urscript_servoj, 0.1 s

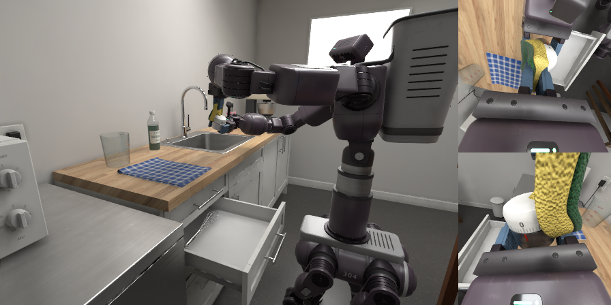R joints 56 17 -42 71 -52 44 -99, 649 136 464, 0 100 1, 93 0 36, 61. L joints 83 53 -59 95 86 -88 -31, 646 132 559, 19 -13 -97, -98 -1 -19, 10. Torso joints 268. Camera 110 1136 643, 41 -87 -26, -90 -43 1
servoj([0.9816, 0.2894, -0.7280, 1.2341, -0.9133, 0.7615, -1.7263]) # right
rq_move(90) # right
servoj([1.4525, 0.9190, -1.0342, 1.6617, 1.5066, -1.5430, -0.5350]) # left
rq_move(227) # left
set_torso([0.268])

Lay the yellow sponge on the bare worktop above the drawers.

servoj([0.9753, 0.2862, -0.7247, 1.2328, -0.9282, 0.7664, -1.7731]) # right
rq_move(117) # right
servoj([1.4650, 0.9086, -1.0351, 1.6281, 1.5125, -1.5441, -0.5530]) # left
rq_move(239) # left
set_torso([0.267])
